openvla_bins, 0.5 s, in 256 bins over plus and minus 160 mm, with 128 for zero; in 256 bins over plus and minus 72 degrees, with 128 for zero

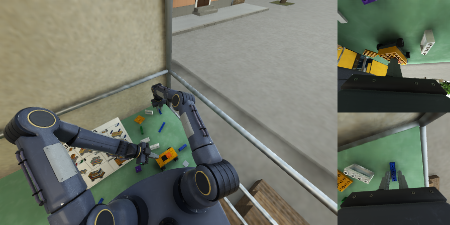R -78 -26 1009, 0 62 79, 92 -32 25, 22. L -74 263 713, 70 41 58, -6 -78 62, 0. Base. Camera 804, 0 -62 -79

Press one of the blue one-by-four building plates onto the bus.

128 132 133 128 127 127 0 128 128 128 128 128 128 0 128 128 128
